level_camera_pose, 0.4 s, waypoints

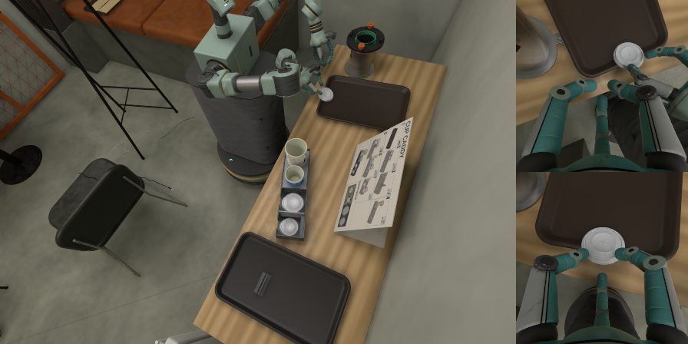R 139 1083 981, 63 77 -13, -55 33 -77, 45, tips 0 -31 147, 26 15 147, -26 15 146. L 181 1019 1094, 24 86 -46, -28 -39 -88, 20, tips 0 18 147, 15 -9 147, -15 -9 146. Base. Camera 1130, -13 89 44, 99 15 0
R535771495563577487445533423045t500500500i500500500m500500500 L545755524524586454472461412020t500500500i500500500m500500500 B500500500

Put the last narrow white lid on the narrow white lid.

R542772493563577487445532423045m499499500 Lt500500499
